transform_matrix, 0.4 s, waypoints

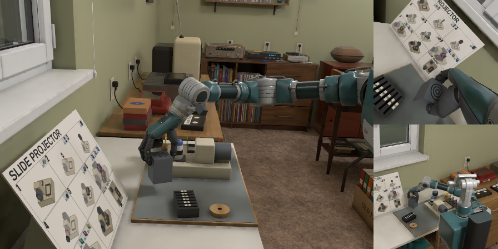R 678 26 122, 0 0 -100, 86 51 0, 53, tips 14 13 124, 24 81 125, 6 81 125, -10 42 57, -22 41 52. Camera 460 1011 555, 14 -94 -31, -99 -16 4
matrix: -0.511 0.860 0.002 0.678 0.860 0.511 0.003 0.026 0.001 0.003 -1.000 0.122; gripper: 0.053; thumb: 0.014 0.013 0.124; index: 0.024 0.081 0.125; middle: 0.006 0.081 0.125; ring: -0.010 0.042 0.057; little: -0.022 0.041 0.052

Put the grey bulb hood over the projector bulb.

matrix: -0.744 0.668 -0.003 0.672 0.668 0.744 0.003 -0.017 0.004 0.000 -1.000 0.149; gripper: 0.037; thumb: 0.017 0.043 0.118; index: 0.023 0.067 0.124; middle: 0.006 0.065 0.122; ring: -0.010 0.043 0.056; little: -0.022 0.042 0.052
